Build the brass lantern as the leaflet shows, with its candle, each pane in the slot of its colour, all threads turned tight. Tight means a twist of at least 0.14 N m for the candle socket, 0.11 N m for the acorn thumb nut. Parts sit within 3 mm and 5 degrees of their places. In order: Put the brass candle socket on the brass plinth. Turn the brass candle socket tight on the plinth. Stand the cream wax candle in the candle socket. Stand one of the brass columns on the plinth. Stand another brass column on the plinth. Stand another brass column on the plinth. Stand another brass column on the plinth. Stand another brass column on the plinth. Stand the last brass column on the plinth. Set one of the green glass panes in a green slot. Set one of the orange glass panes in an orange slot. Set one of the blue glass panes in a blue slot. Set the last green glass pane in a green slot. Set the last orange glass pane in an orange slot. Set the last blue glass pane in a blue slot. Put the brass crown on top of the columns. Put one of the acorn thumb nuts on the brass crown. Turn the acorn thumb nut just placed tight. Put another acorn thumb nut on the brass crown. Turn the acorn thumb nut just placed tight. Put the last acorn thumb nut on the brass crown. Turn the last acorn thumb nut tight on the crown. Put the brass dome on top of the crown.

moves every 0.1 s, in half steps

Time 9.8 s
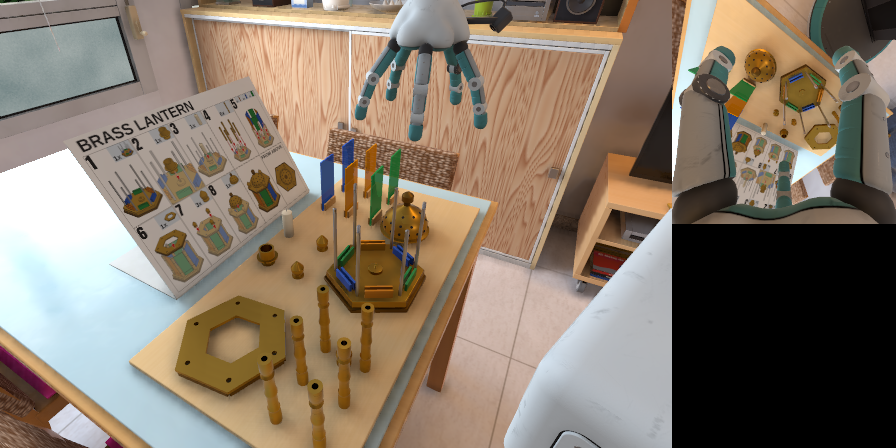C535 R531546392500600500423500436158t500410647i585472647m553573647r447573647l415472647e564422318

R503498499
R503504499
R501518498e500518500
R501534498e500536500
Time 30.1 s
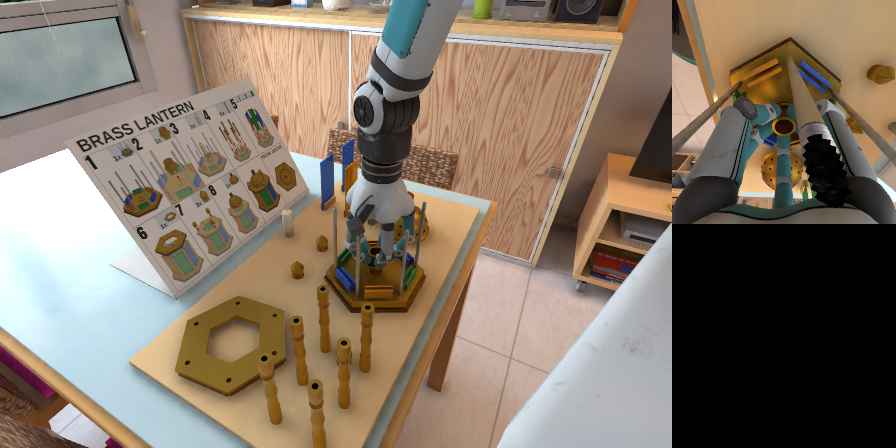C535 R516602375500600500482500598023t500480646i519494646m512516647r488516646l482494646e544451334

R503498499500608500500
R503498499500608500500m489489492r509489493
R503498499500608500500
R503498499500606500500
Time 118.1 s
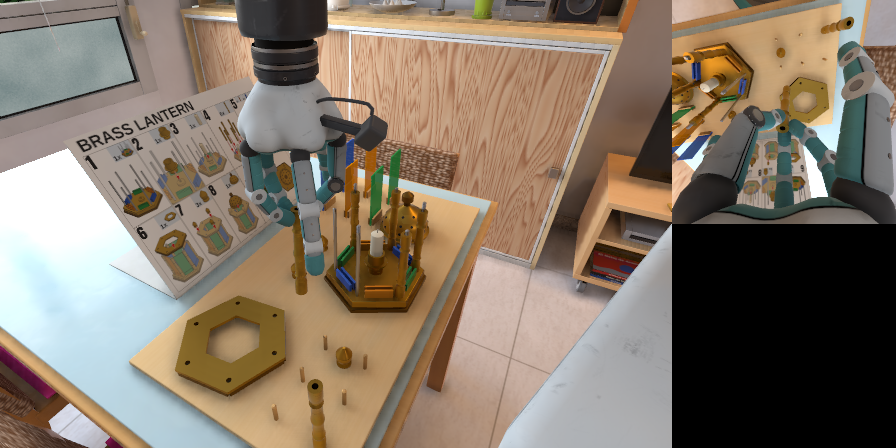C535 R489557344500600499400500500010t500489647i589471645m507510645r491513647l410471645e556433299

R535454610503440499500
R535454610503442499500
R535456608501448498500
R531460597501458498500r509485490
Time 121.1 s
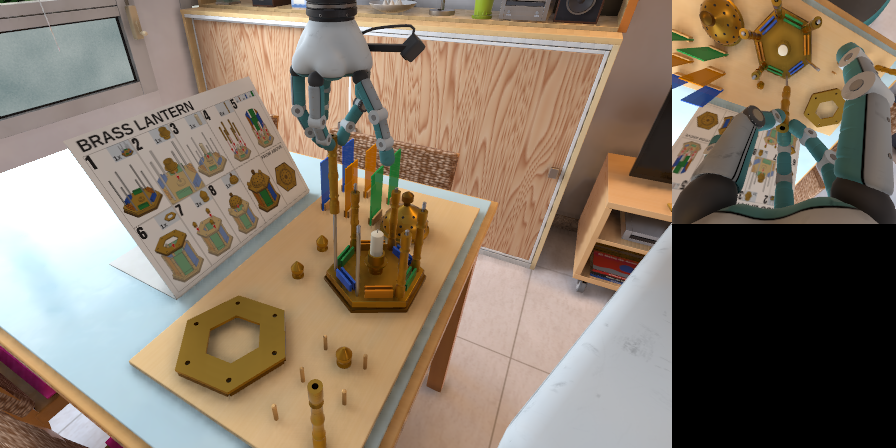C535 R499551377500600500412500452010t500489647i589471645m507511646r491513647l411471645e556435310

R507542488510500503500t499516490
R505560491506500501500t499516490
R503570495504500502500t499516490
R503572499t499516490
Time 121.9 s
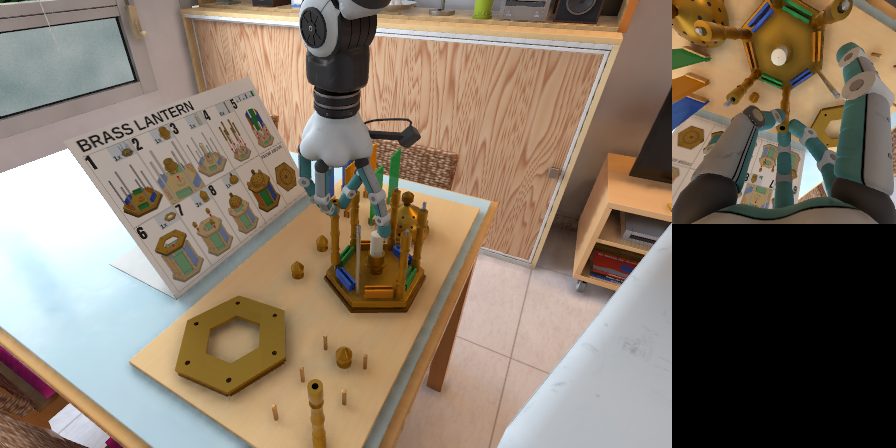C535 R499578375498600507412501452010t500489647i589471645m507511646r491512647l411471645e547441319

R503524499t500504498m498498499r502496498
R503510499t500499500m500501500r500501500
hold
Rt500500499m501501499r500500499
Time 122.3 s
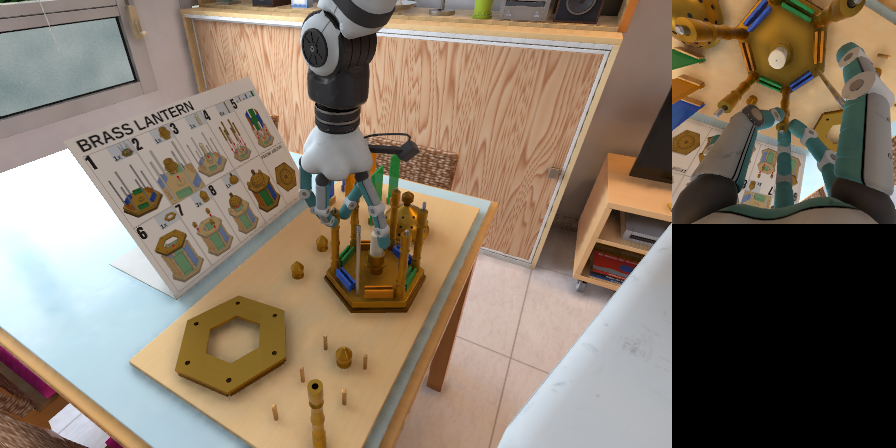C535 R499582374498600507412501452013t500487647i589471645m508512646r490514647l411471645e546442321

Rt500500499r500500499
Rt500497500i502499499m502502500r498502500l498499499
Rt500491500i509497495m504505501r496505500l491497495
Rt500491500i513496492m505506501r496505500l485495491
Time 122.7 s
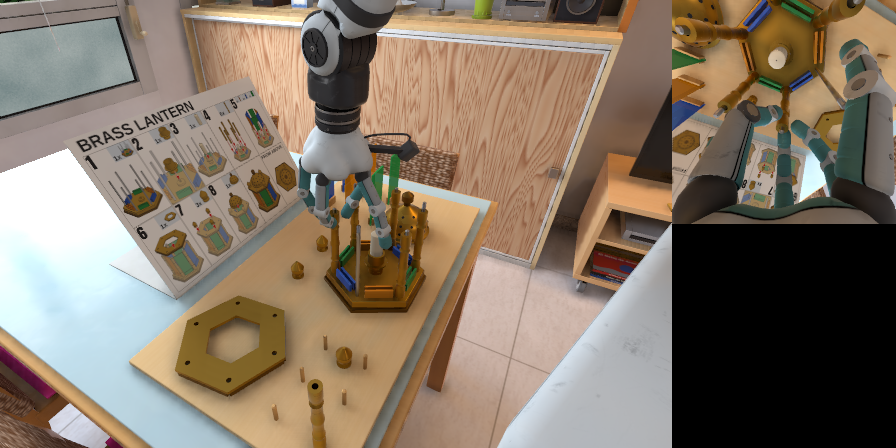C535 R499582374498600507412501452019t500483647i591470644m510514646r489516647l408470644e546442321

Rt500494500i513496492m503504501r497503500l485495490
R503496499t500498500i514495490r499500500l487495490
R503482499i511496492r501499500l491497493
R504462493500498500500i508497494r501499500l494498495
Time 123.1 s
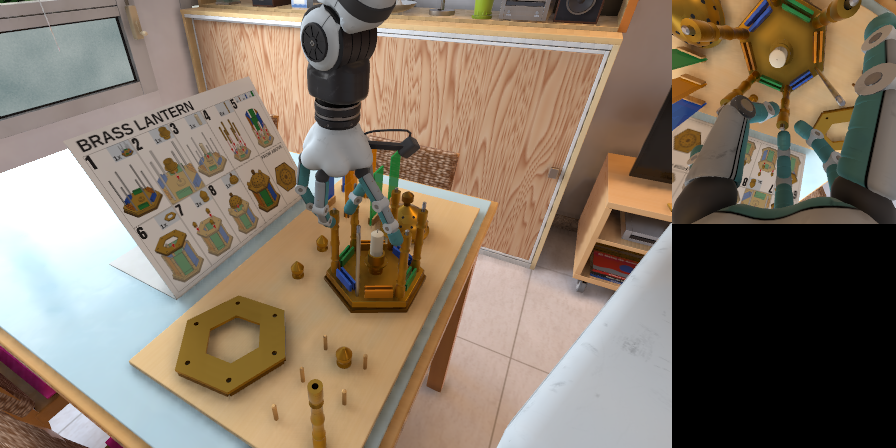C535 R499580374498600507412501452029t500478647i608465633m513518647r486518647l391465632e547442320

R502442471500496500500l496499497
R500434445498492499500
R497458414496484498500
R492490389496478498500
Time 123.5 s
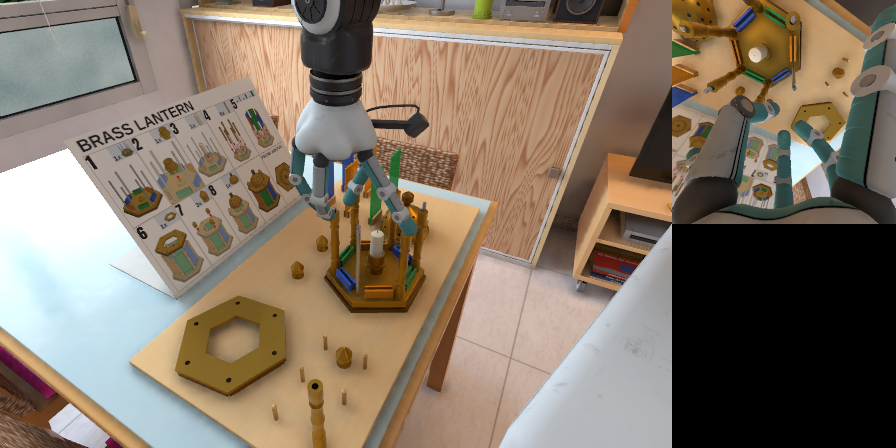C535 R499569363498600506416502446028t500478647i612463630m513518647r487518647l387463629e553436309

R491508379496474498500
R492510377496472498500i500500499
R492510377495472497500
R492512377495470497500i501500499
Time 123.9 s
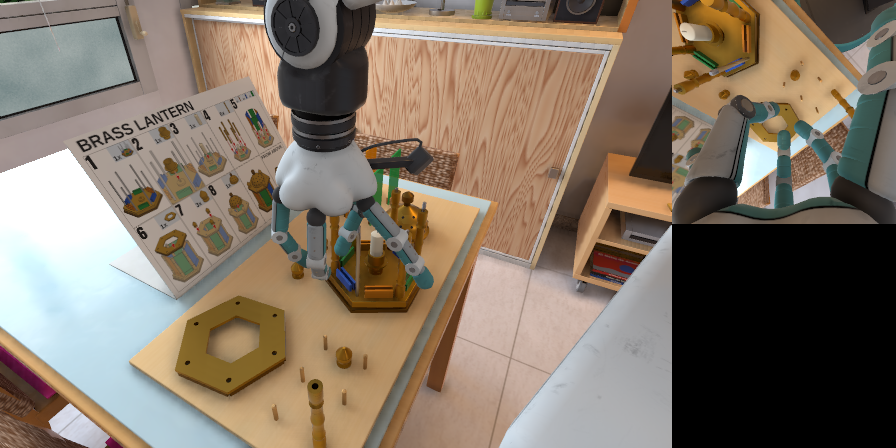C535 R496572334499600504430502429028t500478647i612463630m513518647r487518647l387464629e555433299

R492512377494472499500
R494512378494474499500
R493516387496478500500
R494524403496482500500
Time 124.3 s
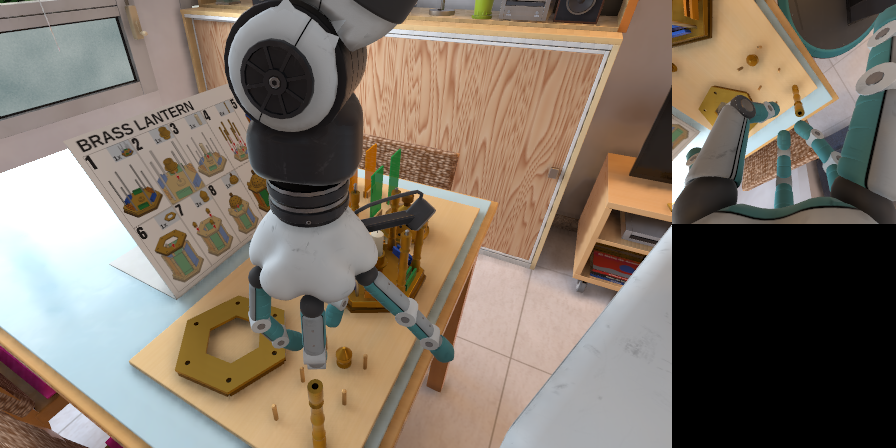C535 R495575309500600502444501417028t500478647i613463629m513518647r487518647l387464629e556432293

R497532443496488500500
R500534479
R501522498
R501508503
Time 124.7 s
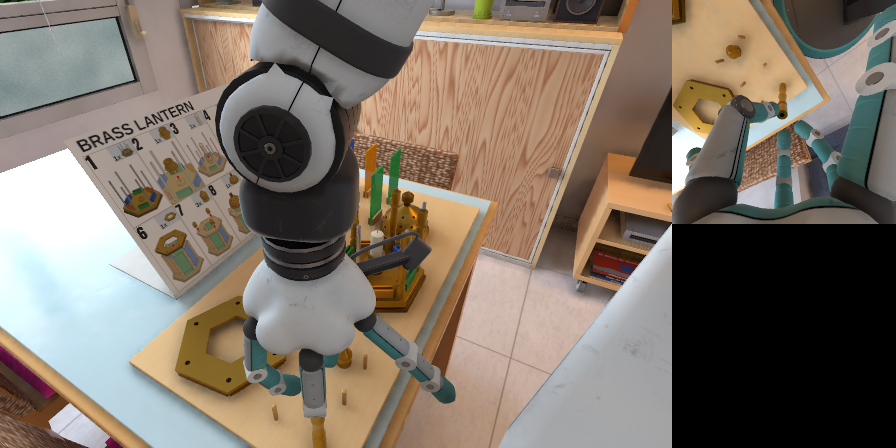C535 R494581304501600500447500415028t500478647i613463629m513518647r487518647l387464629e550434292

hold
hold
hold
R502506501
R501514503
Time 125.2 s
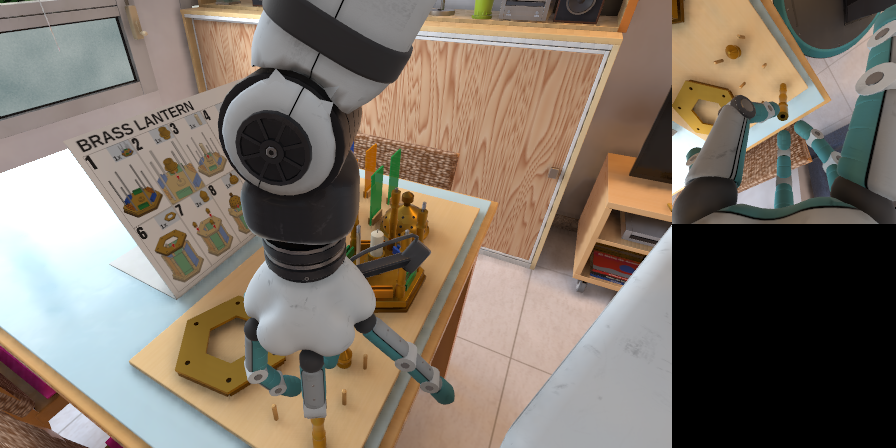C535 R494582304500600500447500415028t500478647i613463629m513518647r487518647l387464629e549434292

R501522503
R501526503t500502500m499498500r501498500
R502520501t500505500m497495500r503496500
R502510501t500505500r503496500
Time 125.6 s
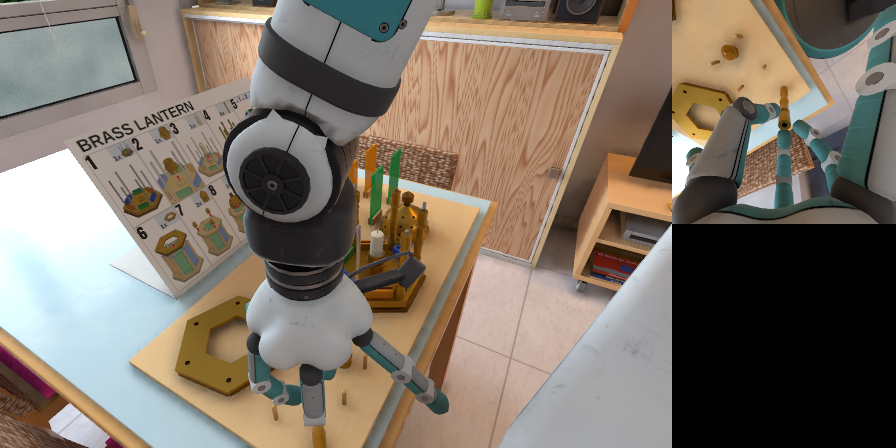C535 R494587304500600500447500415022t500481647i613463629m511515647r489516647l387464629e544436294

R503504499t500506500m497495500r503495500
Rt500505500m496495500r503495500
Rt500506500m496495500r504495500
Rm496495499r504495499
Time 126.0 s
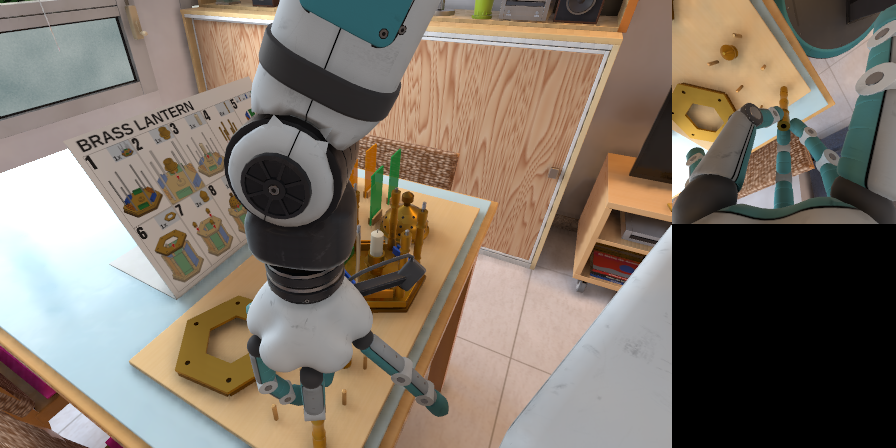C535 R494587304500600500447500415012t500486648i613463629m508511648r491512648l387464629e543436294

Rt500506496i498501501m496495496r504495496l501500501
Rt500512492i494502505m493491493r507491493l504501503
Rt500517488i494502505m491488490r509488490l507502506
Ri494502505m492488491
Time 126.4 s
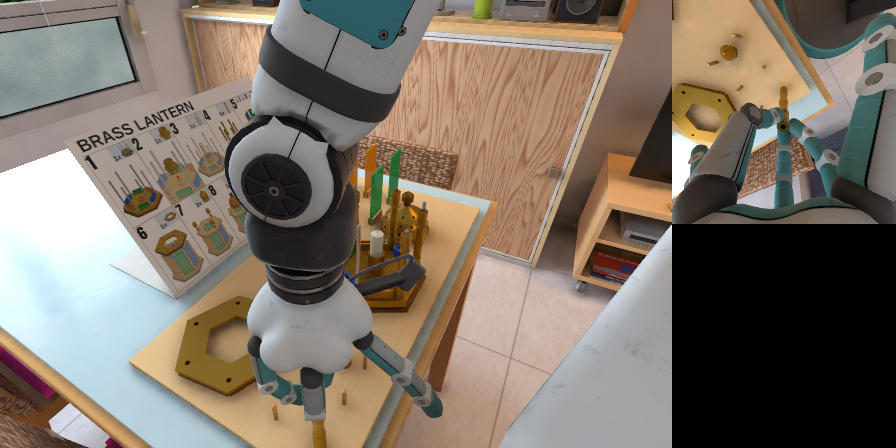C535 R494587304500600500447500415009t500487646i607465633m507510647r492511647l392465633e543436294

R502494501t500512492i494502505m494491493r506490493l506502505
R504482502t500510494i494502504m495493495r505491494l506502505
R504464502t500511494i494502504l506502505
R505436507i494502504l506502504
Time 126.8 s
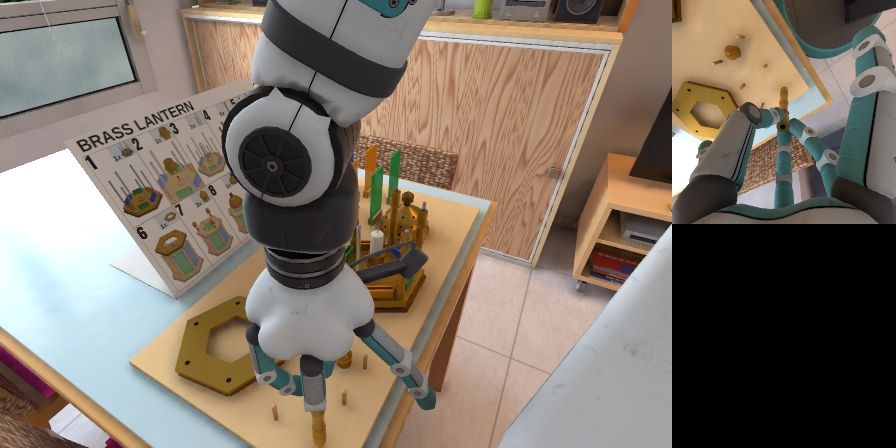C535 R494584305500600500447500415010t500486646i601467638m507510646r492511646l398467638e547435293

R507414517499496502500t500512493i493502504m494492495l503501502
R514414546500488500500t500514492i493502504m493491494r506490493
R521426575500480500500t500515491i494502503m493490493r507488492l502501501
R524438593500476500500t500516490i495502503m492489492
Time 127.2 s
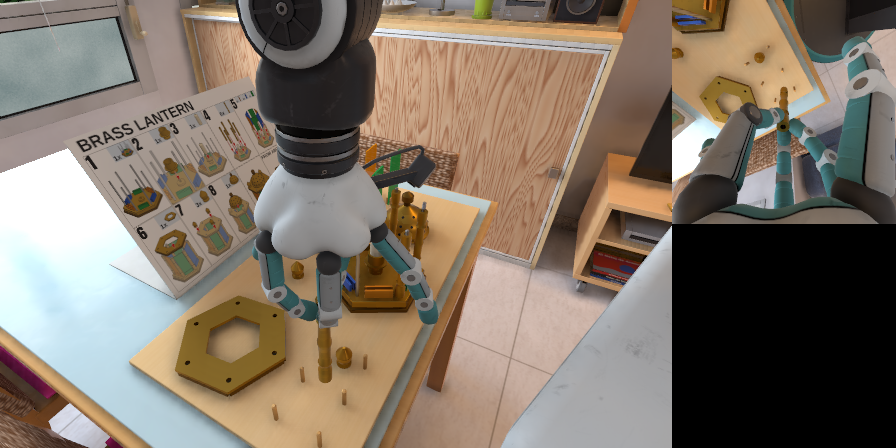C535 R497565316499600499456499410010t500487646i593470643m507510646r492511646l402468641e563430291

R525444600503472499500i496501502l503501502
R526446603503470499500i497501502l503501502
R527448601501470498500
R527448601501470498500
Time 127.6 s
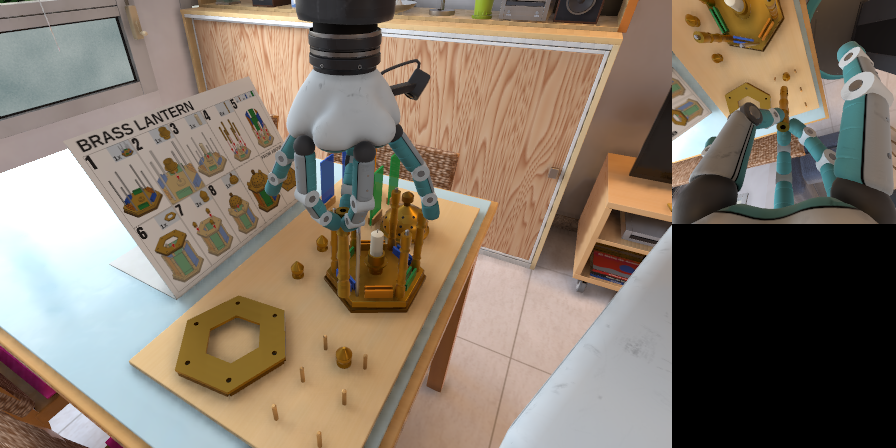C535 R502554338499600499476499403009t500487646i589471645m507510646r492511646l405470643e569430292

R527448601503472499500
R524450598503474499500
R523456588503478499500
R518476562501486498500
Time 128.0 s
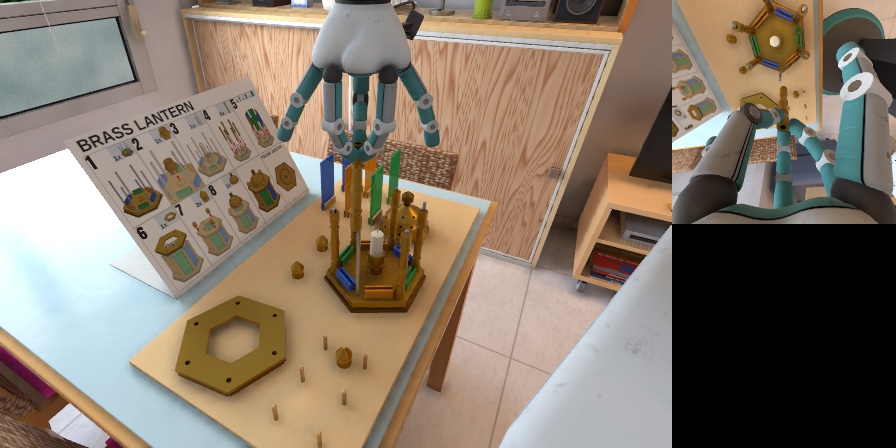C535 R507544357499600500494500400009t500487646i589471645m507510646r492511646l406470643e569430294

R510496535501494498500
R506502515t500515491r507487492
hold
hold
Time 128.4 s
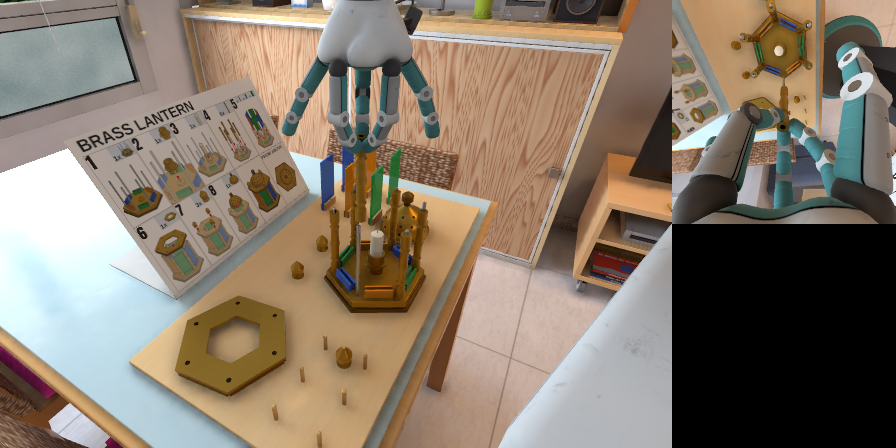C535 R508544360500600500495500400009t500487646i589471645m507510646r492511646l406470643e568430296

hold
hold
hold
hold
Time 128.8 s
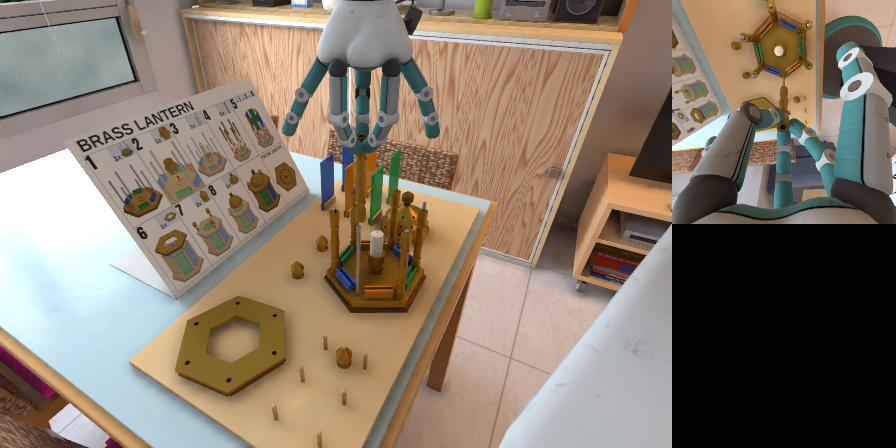C535 R508544360500600500495500400009t500487646i589471645m507510646r492511646l406470643e568430296

R500500500
hold
R503504499
R503506499
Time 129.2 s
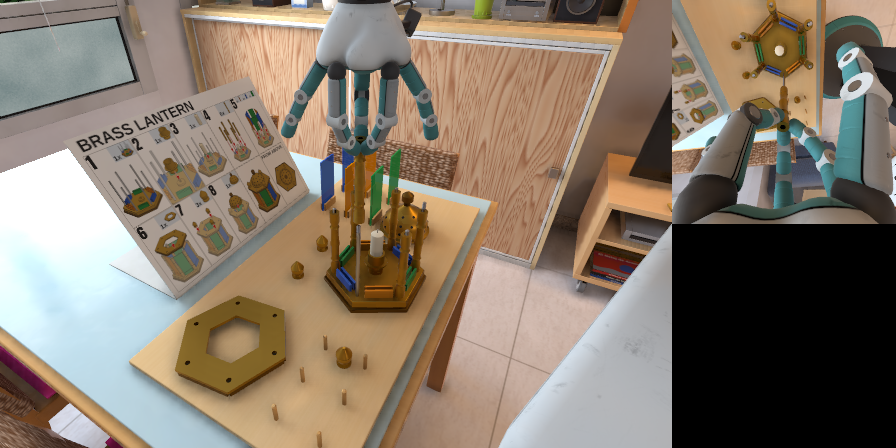C535 R507545360500600500495500400009t500487646i589471645m507510646r492511646l406470643e568430296

R503508499m493490493r506486492
R503508499
R503508499
R502508501
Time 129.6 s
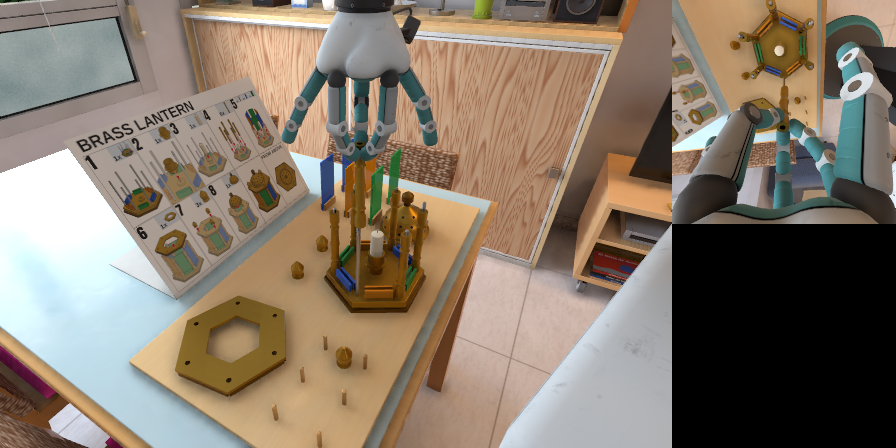C535 R507547360500600500495500400009t500487646i589471645m507510646r491510646l406470643e567430297

hold
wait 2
R503498499
R504492497500498500500
R503486499
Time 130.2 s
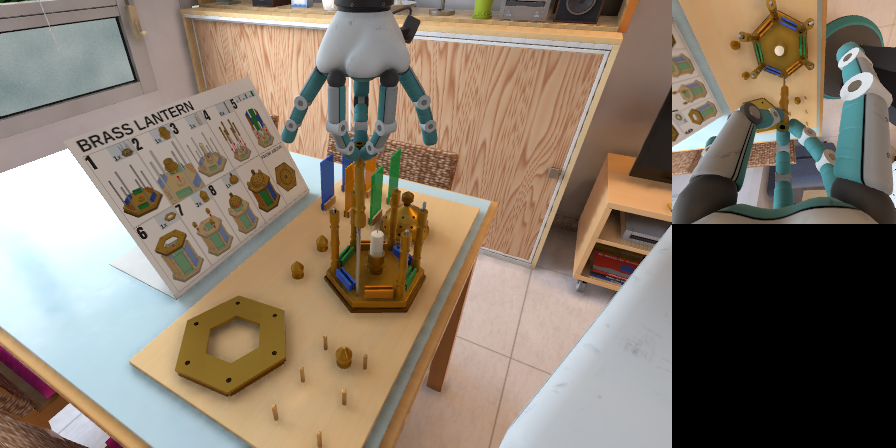C535 R507547360500600500496500400009t500487646i589471645m507510646r491510647l406470643e567430297

R504482500
R504486502m494490494r508487491
hold
hold
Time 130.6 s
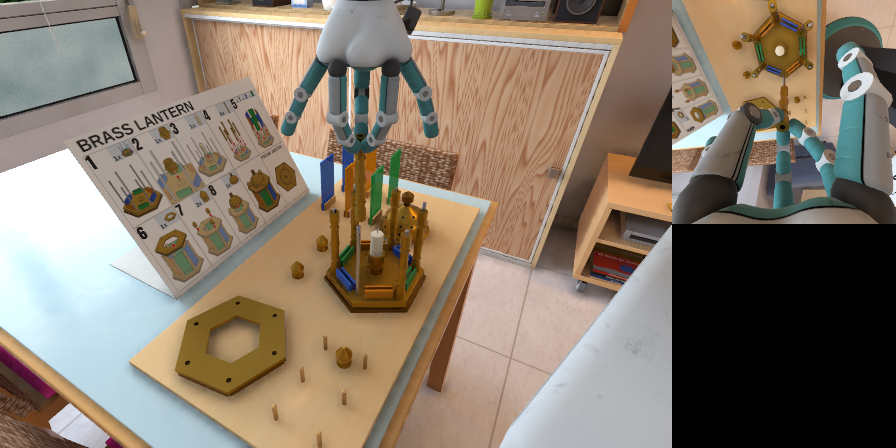C535 R507544360500600501496501400009t500487646i589471645m507510646r491510646l406470643e568430296

R503498499
hold
hold
R502500496
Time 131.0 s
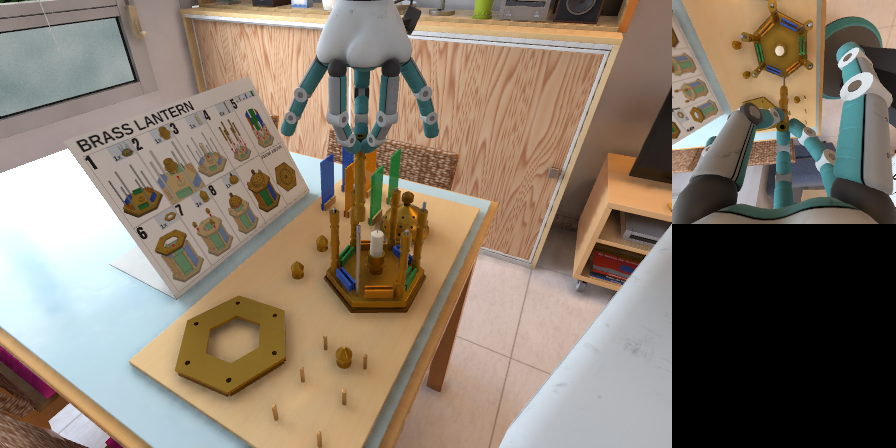C535 R507544360500600501496501400009t500487646i589471645m507510646r491510646l406470643e568430296

R500500496
R502504496
R503506499
R503508499
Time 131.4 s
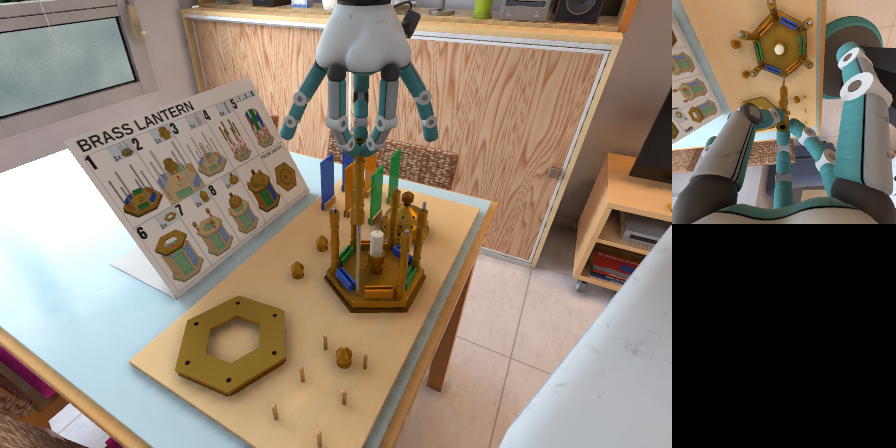C535 R507545359500600501496501400009t500487646i589471645m507510646r491510646l406470643e568430296

R503508499
R503510499
R503508499
R503504499
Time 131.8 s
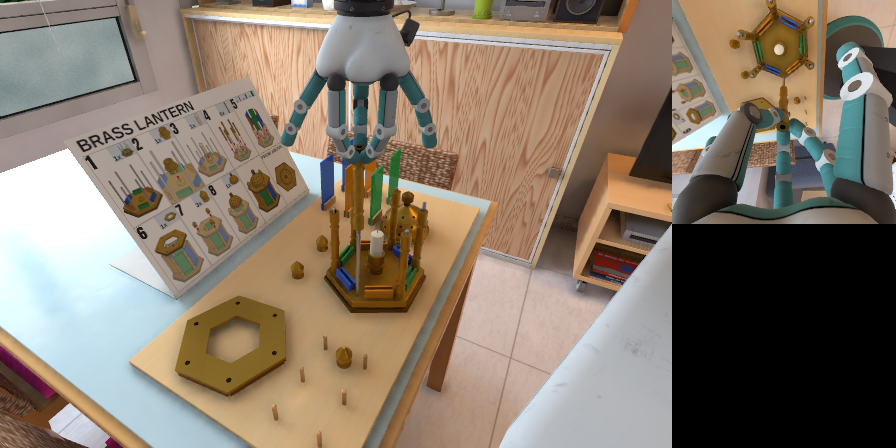C535 R507548359500600501496501400009t500487646i589471645m507510646r491510646l406470643e567430297

hold
hold
hold
R504500497499500502500
R505500496
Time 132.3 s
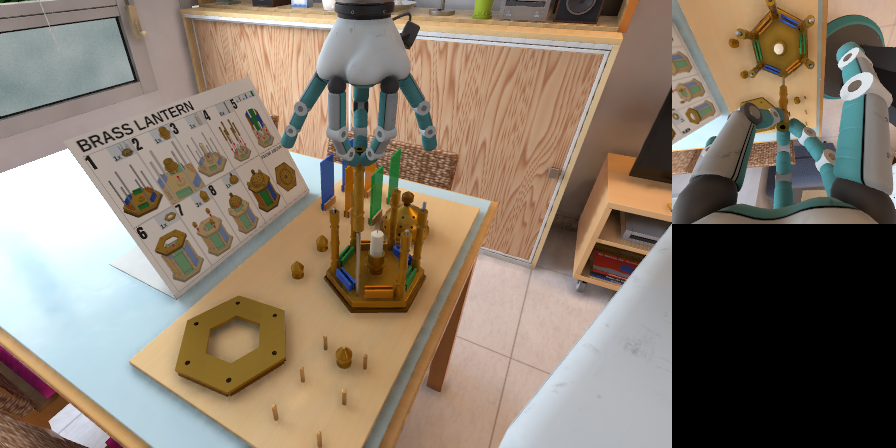C535 R507548359500600500496500400009t500487646i589471645m507510646r491510646l406470643e567430297

R503502495497500501500
R503504495
R502510496499500502500
R503512499
